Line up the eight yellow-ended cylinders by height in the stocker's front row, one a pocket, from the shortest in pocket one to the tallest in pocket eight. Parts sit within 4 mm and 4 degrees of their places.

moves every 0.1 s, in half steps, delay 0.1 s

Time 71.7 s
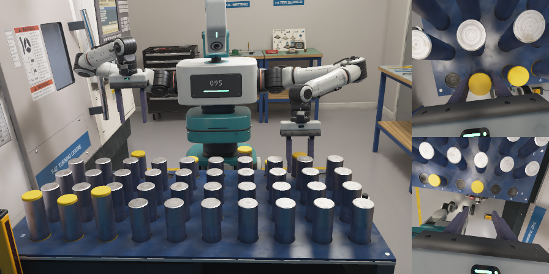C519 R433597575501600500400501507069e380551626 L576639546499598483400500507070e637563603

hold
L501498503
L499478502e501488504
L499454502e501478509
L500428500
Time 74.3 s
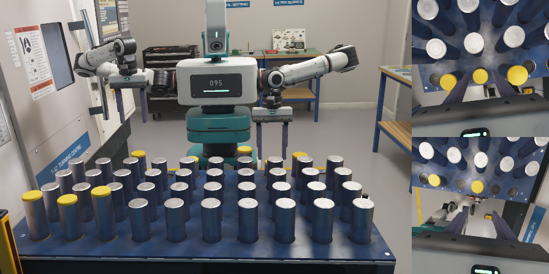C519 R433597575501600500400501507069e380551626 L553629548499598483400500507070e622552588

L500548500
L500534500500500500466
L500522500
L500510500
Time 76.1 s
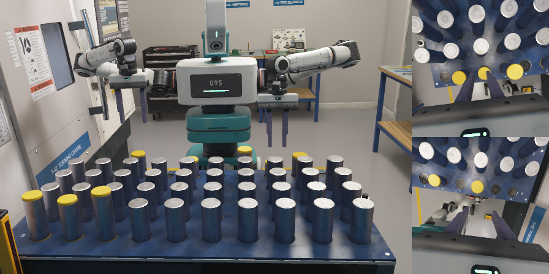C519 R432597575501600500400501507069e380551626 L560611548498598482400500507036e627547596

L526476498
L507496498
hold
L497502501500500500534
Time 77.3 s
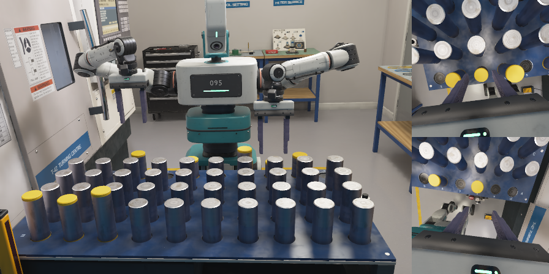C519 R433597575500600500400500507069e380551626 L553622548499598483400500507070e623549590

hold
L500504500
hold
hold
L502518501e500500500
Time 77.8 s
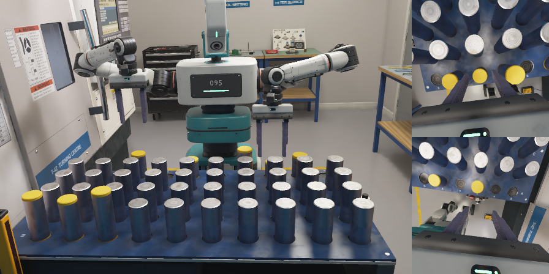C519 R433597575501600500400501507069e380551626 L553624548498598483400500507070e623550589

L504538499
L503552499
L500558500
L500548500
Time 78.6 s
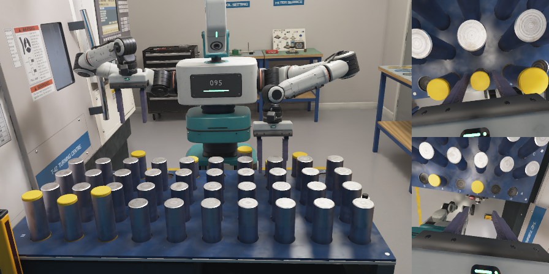C519 R433597575501600500400501507069e380551626 L553639548498599483400500507070e622556587

hold
hold
hold
hold
L499478502
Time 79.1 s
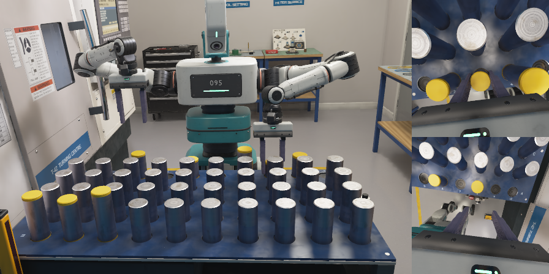C519 R433597575501600500400501507069e380551626 L553640548498598483400500507050e622556586

L500452500e502478511
L503420499e504464520
L506396500
L515394499
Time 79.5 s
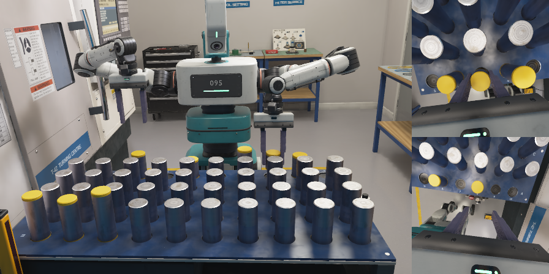C519 R433597575501600500400501507069e380551626 L554626548498599483400500507050e623550590

L527404496
L544420496
L556434496
L567454495e535510541
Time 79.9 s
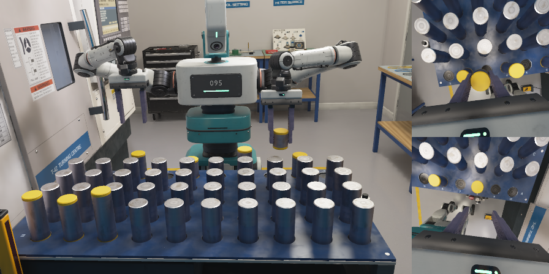C519 R433597575501600500400501507069e380551626 L563609547498599483400499507050e629548598

L576474494e538518544
L589492494e541530548
L597504493e542540550
L595518494e537546546
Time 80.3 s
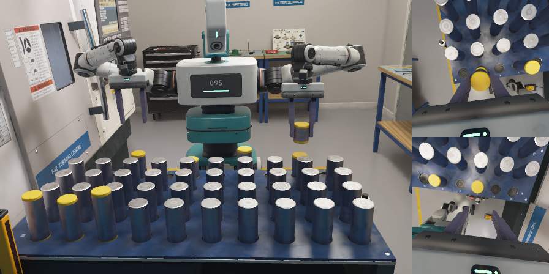C519 R433597575501600500400501507069e380551626 L582607546498598483400499507049e637555608

L584530495e530544542
L566542497e524540535
L549550498e516532527
L530560498e511526518
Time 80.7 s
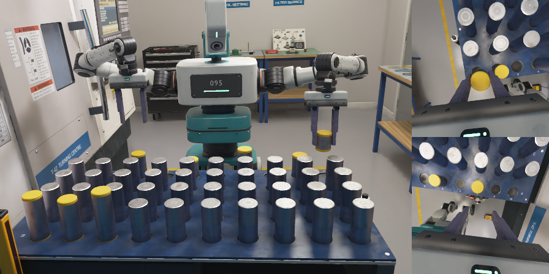C519 R433597575501600500400501507069e380551626 L598617545498599483400499507049e643564616

L513564500e507522511
L502550501e504514506
L499528502e501504503
L499510502
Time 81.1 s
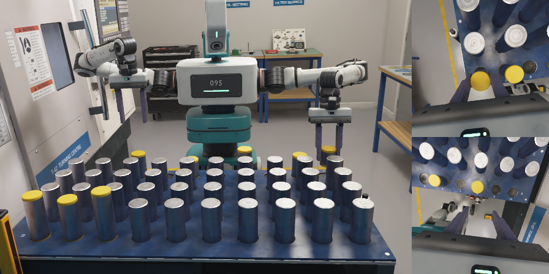C519 R433597575500600500400500507069e380551626 L600629545498599483400500507049e644568617

hold
hold
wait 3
L497492501
hold
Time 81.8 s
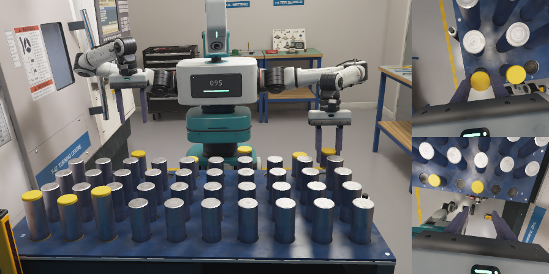C519 R433597575500600500400500507069e380551626 L600630545498599483400500507049e644568618

hold
hold
L499514502
L499532502
L499536502
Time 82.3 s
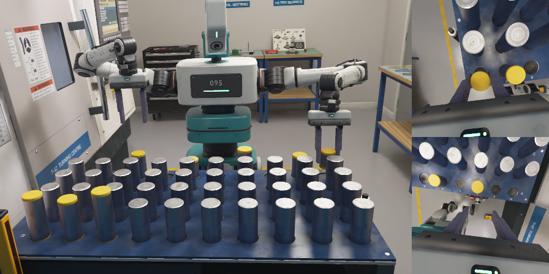C519 R433597575500600500400500507069e380551626 L600633545499599483400500507049e644569618

L499526502
L497518501
L497510501
hold
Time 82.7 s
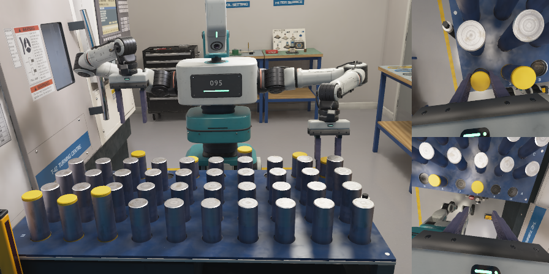C519 R433597575500600500400500507069e380551626 L599640544498598483400500507049e644570617

L499498502
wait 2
L499500502500500500520
L500498500
hold
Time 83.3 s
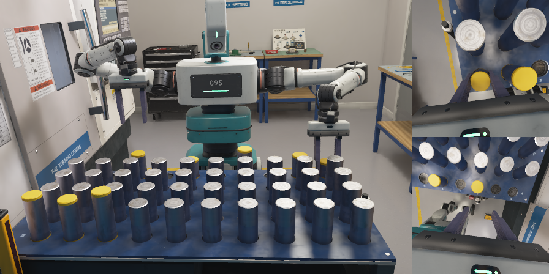C519 R433597575500600500400501507069e380551626 L599640544499599483400500507053e644570617

hold
hold
L501498503
L499480502
L500458500
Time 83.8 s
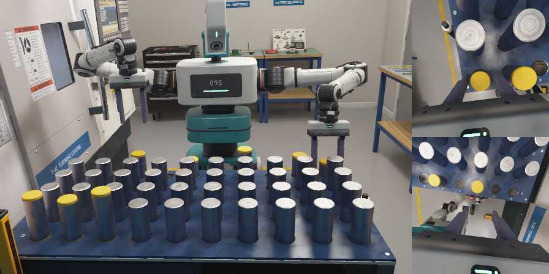C519 R433597575501600500400501507069e380551626 L599639545499599483400500507069e644570617

L498434499
L496416501
L489408501502500501500
L482408502506500500500e486458478
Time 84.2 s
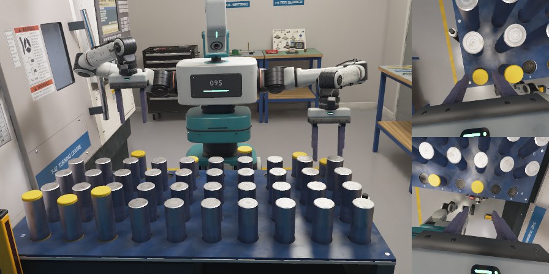C519 R433597575501600500400501507069e380551626 L599623545498598483400500507069e643566616

L473420504509500499500
L465436505509500499500
L449462506511500499500
L438486509513500500500
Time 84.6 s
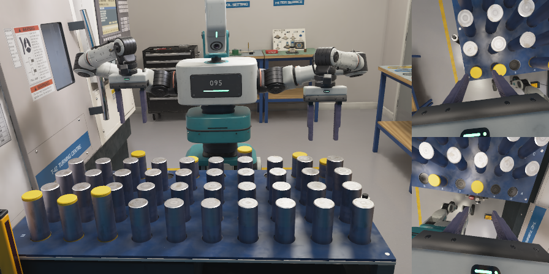C519 R433597575500600500400500507069e380551626 L592607546499599488400500507069e638556609

L432508509515500499500
L432524509515500499500e463472454
L454540506511500499500
L478546503
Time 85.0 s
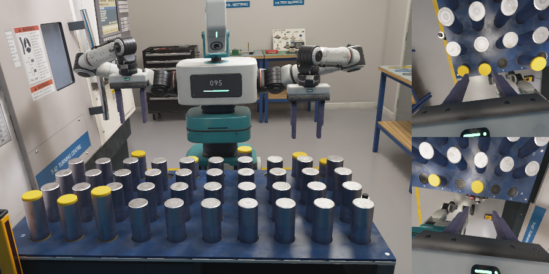C519 R432597575500600500400500507069e380551626 L578610547500600499400500507069e631551599

L495542503
L500532500
L500518500
hold
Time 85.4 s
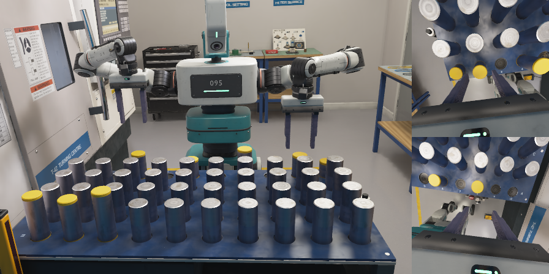C519 R433597575500600500400500507069e380551626 L576618548500600500400500507069e632554599

hold
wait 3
L501500498
hold
hold
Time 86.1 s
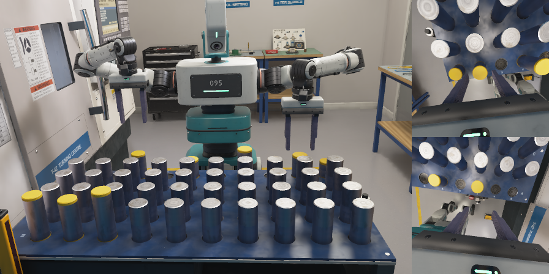C519 R433597575501600500400501507069e380551626 L576618548500600500400500507069e632554599

hold
L501528498
L501556496
L501574498
L500578500e504520495
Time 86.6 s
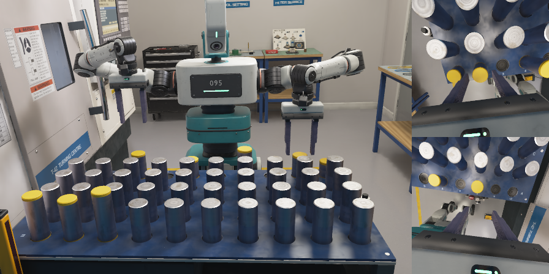C519 R433597575501600500400501507069e380551626 L576626547500600500400500507069e632558598

L500566500e500514494
L500546500500500500466
L500526500
L499514502
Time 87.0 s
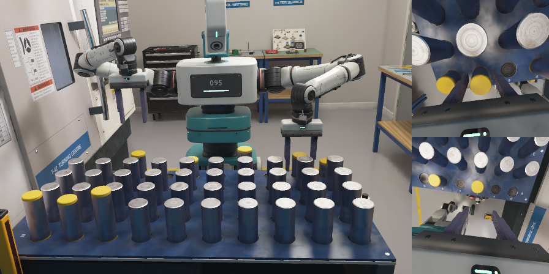C519 R433597575501600500400501507069e380551626 L577639547500600500400500507069e632560596

hold
hold
hold
hold
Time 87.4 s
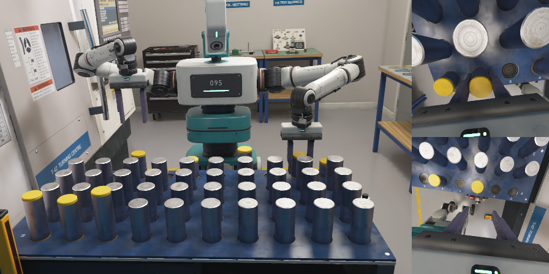C519 R433597575501600500400501507069e380551626 L576640547500600500400500507050e632560596

hold
L500476500
L498454499
L484430497
L468414502
L439422505e468458477
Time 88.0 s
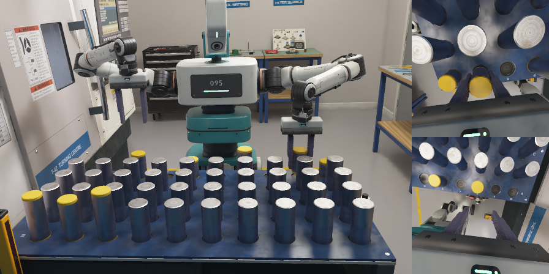C519 R433597575500600500400500507069e380551626 L575631547500600501400500507050e631557596

L420442507e455456466
L415466507e450466460
L424484506e455478464
L449510506e468490475
